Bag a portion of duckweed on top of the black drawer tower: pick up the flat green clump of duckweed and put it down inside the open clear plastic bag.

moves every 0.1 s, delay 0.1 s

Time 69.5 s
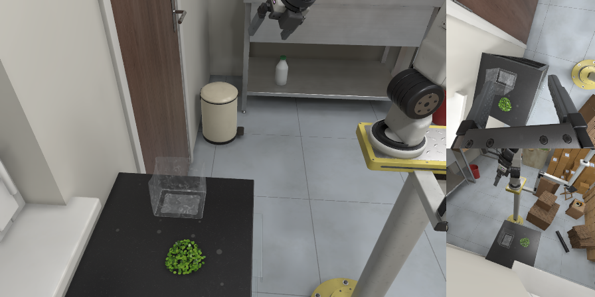C540 R528578429464584541592525530068

hold
R499503498500499499500
R496507494501497499500
R492515486503494497500
R488523479505492495500
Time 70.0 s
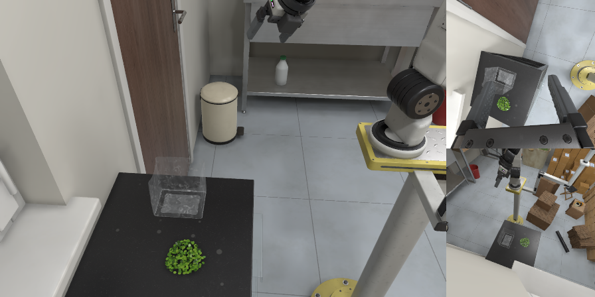C540 R527580427463584541591524533068

R484532472506489494500
R481538467507487494500
R479540465507486494500
R478540464507486494500
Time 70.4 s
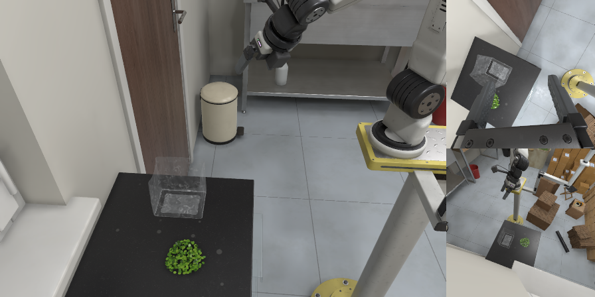C540 R520594415464583543586512550068

R478540464506486494500
R479541463506487495500
R478541464506488496500
R478541464505488497500
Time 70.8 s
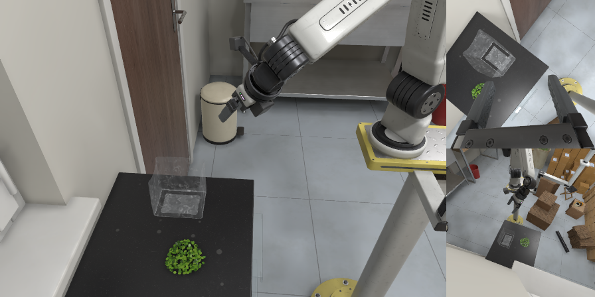C540 R511611400462582544575500566068

R478540463504488498500
R478540463504488498500
R478541463503488499500
R478541463502489500500
